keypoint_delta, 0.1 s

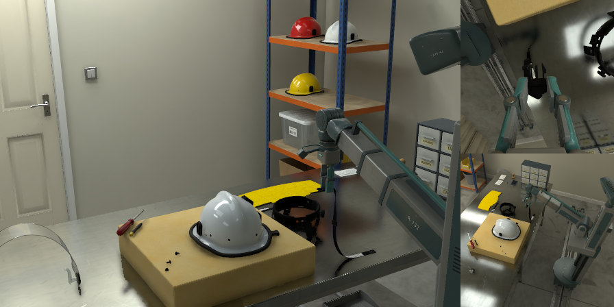R 308 672 1787, -1 100 1, -26 -2 96, 26. Camera 937, -1 30 96, 100 2 0

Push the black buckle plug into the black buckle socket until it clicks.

R477553501493499521508501472
